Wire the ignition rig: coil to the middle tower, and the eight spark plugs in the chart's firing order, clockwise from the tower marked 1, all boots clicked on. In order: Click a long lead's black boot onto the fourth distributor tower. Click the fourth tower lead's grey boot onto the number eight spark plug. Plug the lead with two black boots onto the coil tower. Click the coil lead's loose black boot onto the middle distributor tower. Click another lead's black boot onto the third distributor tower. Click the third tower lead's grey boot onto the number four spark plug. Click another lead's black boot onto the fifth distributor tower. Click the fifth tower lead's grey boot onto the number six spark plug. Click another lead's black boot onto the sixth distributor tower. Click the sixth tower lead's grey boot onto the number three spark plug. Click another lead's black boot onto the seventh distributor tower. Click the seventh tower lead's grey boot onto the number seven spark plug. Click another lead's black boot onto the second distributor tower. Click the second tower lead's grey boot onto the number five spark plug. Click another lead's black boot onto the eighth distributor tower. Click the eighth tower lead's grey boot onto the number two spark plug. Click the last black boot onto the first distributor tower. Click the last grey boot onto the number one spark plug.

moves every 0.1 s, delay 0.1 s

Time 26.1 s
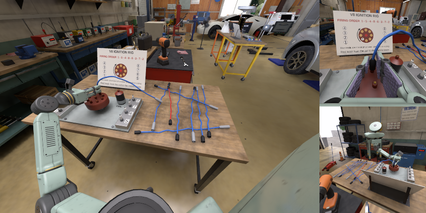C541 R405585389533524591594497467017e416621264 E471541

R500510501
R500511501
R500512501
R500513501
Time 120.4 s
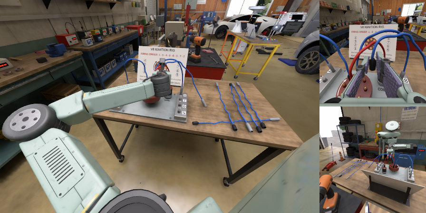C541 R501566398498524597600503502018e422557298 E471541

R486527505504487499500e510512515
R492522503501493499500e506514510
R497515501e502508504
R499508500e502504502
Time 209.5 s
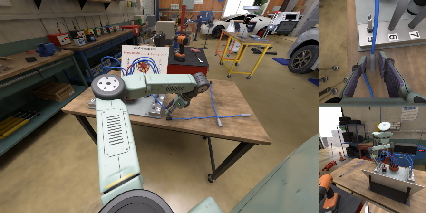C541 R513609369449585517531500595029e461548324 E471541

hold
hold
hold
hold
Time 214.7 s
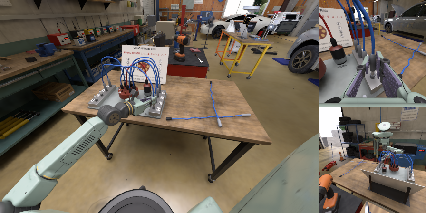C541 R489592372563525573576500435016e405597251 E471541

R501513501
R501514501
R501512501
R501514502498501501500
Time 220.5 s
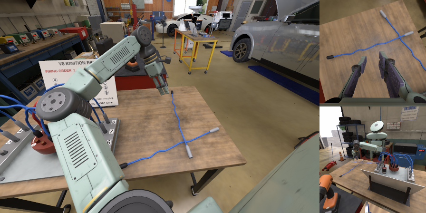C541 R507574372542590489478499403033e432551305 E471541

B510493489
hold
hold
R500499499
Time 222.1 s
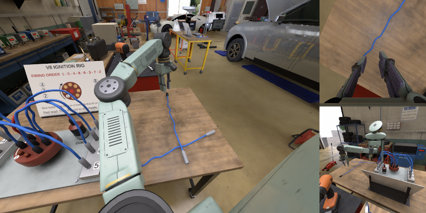C541 R510587398508599490421500438033e462551326 E471541

R506521546516532507500
R506520543516530506500
R505518538515527504500
R504513528511520502500
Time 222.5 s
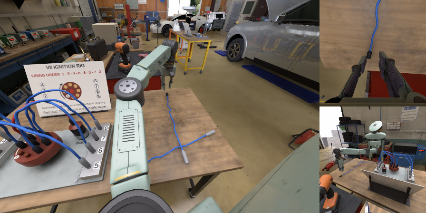C541 R512596417498599511402500480033e474554331 E471541

R503508517507512500500
R502503509504506500500
hold
hold
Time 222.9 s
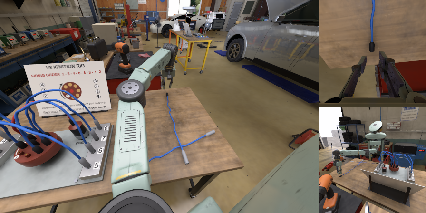C541 R513599424499598519400500497033e476557332 E471541

R500500500
hold
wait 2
R500500499
hold
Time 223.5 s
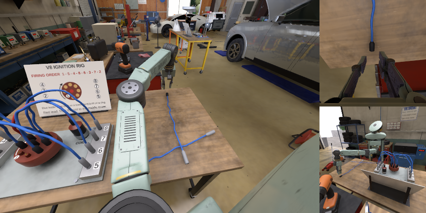C541 R513599424499598520400500496033e475557331 E471541

hold
hold
R500506496
R501513491
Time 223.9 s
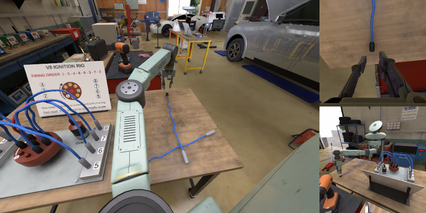C541 R513599423499598520400500496033e475557331 E471541

R501521487
R501527486500501499500
R501526490
R501521495
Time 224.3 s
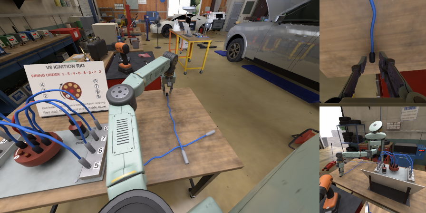C541 R513609418499598520400500497033e466560330 E471541

R500514498
R500508500
hold
hold
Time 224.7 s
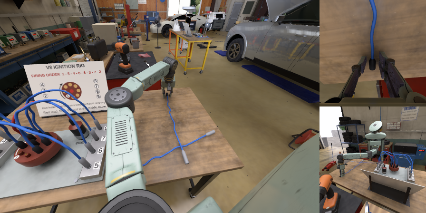C541 R514614417500598520400500497033e464563330 E471541

R500501500500500500467
hold
hold
hold
hold
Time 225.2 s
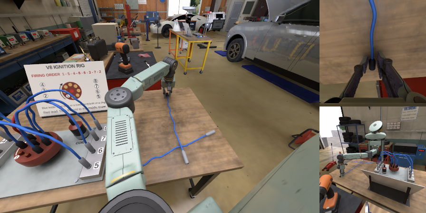C541 R514614417500598520400500497021e464563330 E471541

hold
R500500500
R500495499
R500489497
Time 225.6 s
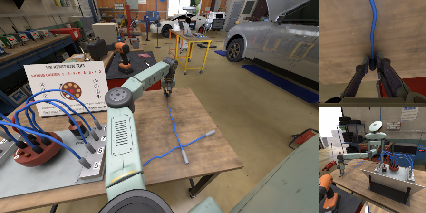C541 R514614417500598520400500497018e464563330 E471541

R500480496
R500474495
R500477496
R500485497
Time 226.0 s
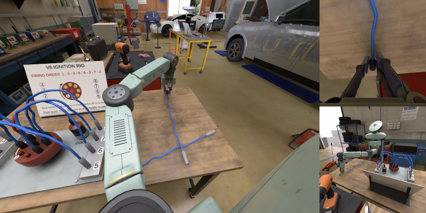C541 R514606415500598520400500497018e463559329 E471541

R500493499
R500498499
hold
hold
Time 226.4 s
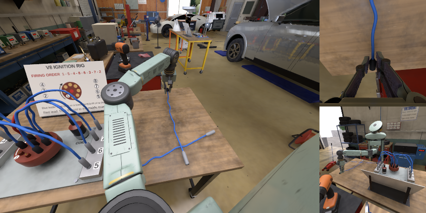C541 R514602414500598520400500497018e464557328 E471541

R498495494497496499500
R497488487494492498500
R494477476489487496500
R492468466485482493500
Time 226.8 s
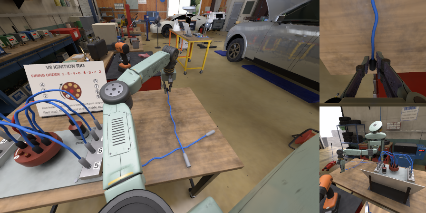C541 R513599410501599514401502488018e463556328 E471541

R490461460483479490500
R490457456481478488500
R489454455480478487500
R489453455480478486500
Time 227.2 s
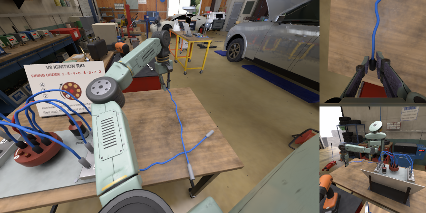C541 R509581392516598491411511456018e457550324 E471541

R488452457481480485500
R487451458482481484500
R486451459483482484500
R485451459484482483500e465498473
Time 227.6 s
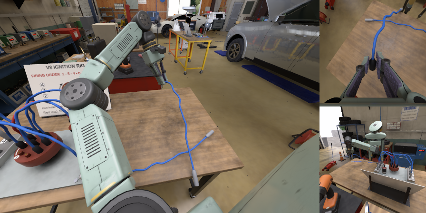C541 R504560374542587476432514428018e445548316 E471541

R483450460485483482500e464500470
R480451462485485482500e466503469
R479455466487487483500e470505470
R480461471489490484500e475506473
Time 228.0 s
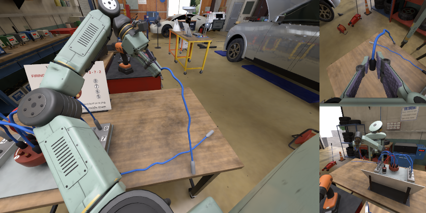C541 R496539357569568474455511411018e430547303 E471541

R485472479492493488500
R490483487494496493500
R495492494
R498497499
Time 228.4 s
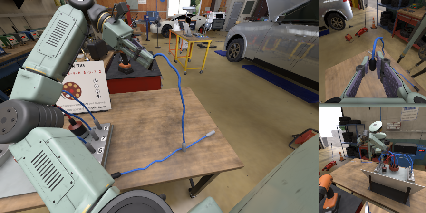C541 R490528348580554475465508407018e422549294 E471541

R500499500500500499500
R500500500
hold
hold
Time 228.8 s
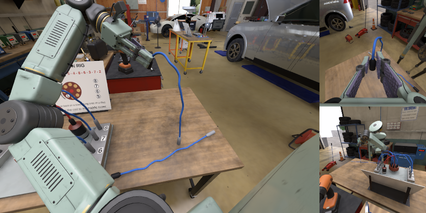C541 R490528348580554475465508407018e422549294 E471541

hold
hold
B498502503
B495508510
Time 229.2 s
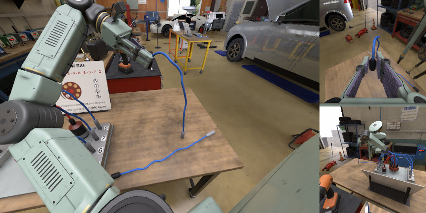C541 R490528348580554475465508407018e422549294 E471541

B489515521
B484522531
B480529539
B476533546
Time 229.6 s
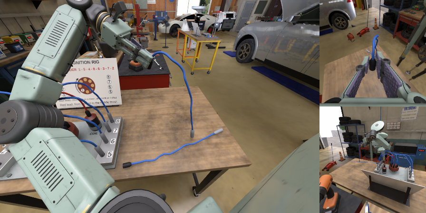C541 R490528348580554474465508407018e424549297 E471541

B474536550
B473537551
B474535549
B475533547
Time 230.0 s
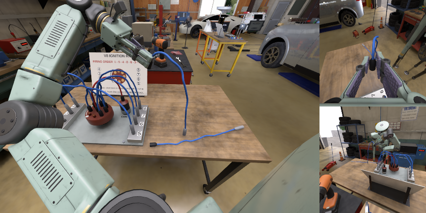C541 R490528348581554475465508407018e425549298 E471541

B479528541
B483524534
B488517524
B494509512
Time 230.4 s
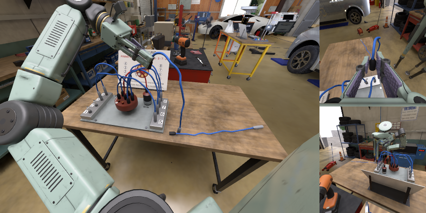C541 R490528348581554475465508407018e424549296 E471541

hold
hold
hold
hold
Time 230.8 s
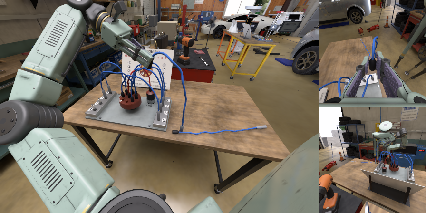C541 R490528348580554474465508407018e422549293 E471541

hold
hold
hold
hold
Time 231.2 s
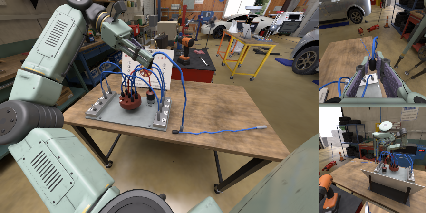C541 R490528348580554475465508407018e422549294 E471541

hold
hold
R495505501501499499500
R489512502502498498500
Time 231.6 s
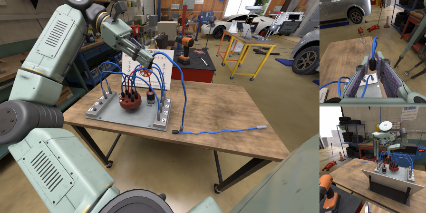C541 R490528348580554475465508407018e422549294 E471541

R480523504503496496500
R472532506503494495500
R464536509502493493500
R460539512500491492500e482535478
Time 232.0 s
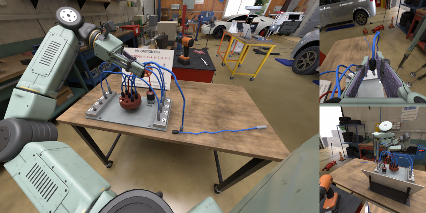C541 R480539350585549483473514405018e416559288 E471541

R458540516496489491500e486535480
R459537520493488489500
R461535526491487488500
R466534530490488488500
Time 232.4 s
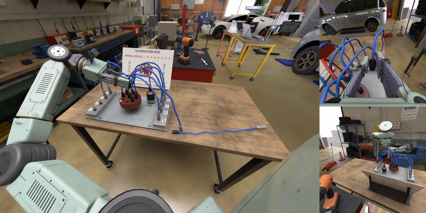C541 R461556358594534496492510401018e410575281 E471541

R474534529492490490500
R482534526494492493500
R491529517497494496500
R496525510498497498500
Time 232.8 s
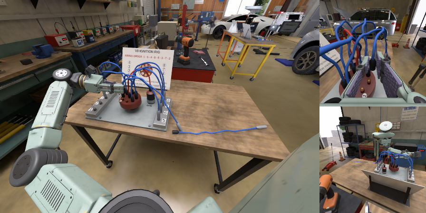C541 R451571370598520506506499400018e411586283 E471541

R499518504499499499500
R500510501
R500504500
hold
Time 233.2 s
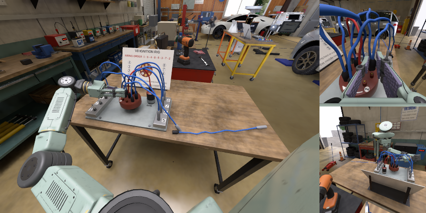C541 R450578372598519507508498400018e412591283 E471541

hold
hold
hold
R501500501
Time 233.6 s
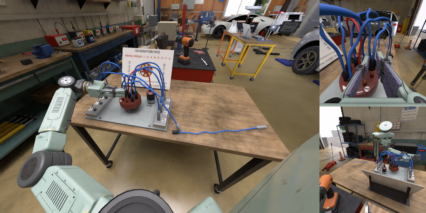C541 R450578372598519507508498400018e412591283 E471541

hold
hold
hold
hold
